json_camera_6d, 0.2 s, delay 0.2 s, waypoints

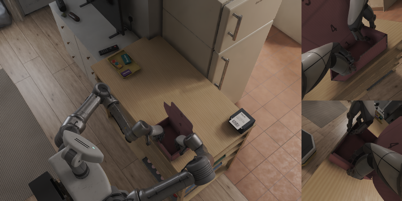R 187 305 1807, 14 67 73, -55 -56 62, 18, tips 16 34 133, 26 68 135, 7 69 135, -11 45 64. L 45 243 1838, -1 57 82, -89 38 -27, 0, tips 17 -43 134, 27 -56 135, 6 -54 134, -11 -47 60. Base. Camera 2549, -2 -55 -84
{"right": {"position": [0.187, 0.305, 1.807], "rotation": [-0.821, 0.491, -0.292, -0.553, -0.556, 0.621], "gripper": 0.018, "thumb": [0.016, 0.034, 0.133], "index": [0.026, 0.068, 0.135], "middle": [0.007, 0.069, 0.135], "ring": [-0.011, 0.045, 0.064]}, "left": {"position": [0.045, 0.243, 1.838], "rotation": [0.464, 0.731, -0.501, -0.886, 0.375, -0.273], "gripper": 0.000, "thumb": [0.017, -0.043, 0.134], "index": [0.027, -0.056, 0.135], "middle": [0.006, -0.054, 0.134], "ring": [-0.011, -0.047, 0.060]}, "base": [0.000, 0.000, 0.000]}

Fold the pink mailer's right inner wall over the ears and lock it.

{"right": {"position": [0.190, 0.309, 1.805], "rotation": [-0.820, 0.491, -0.295, -0.555, -0.552, 0.622], "gripper": 0.001, "thumb": [0.011, 0.062, 0.122], "index": [0.024, 0.053, 0.130], "middle": [0.006, 0.056, 0.130], "ring": [-0.011, 0.046, 0.063]}, "left": {"position": [0.043, 0.249, 1.846], "rotation": [0.464, 0.733, -0.498, -0.886, 0.369, -0.282], "gripper": 0.000, "thumb": [0.023, -0.084, 0.109], "index": [0.020, -0.037, 0.125], "middle": [0.005, -0.035, 0.122], "ring": [-0.011, -0.047, 0.060]}, "base": [0.000, 0.000, 0.000]}
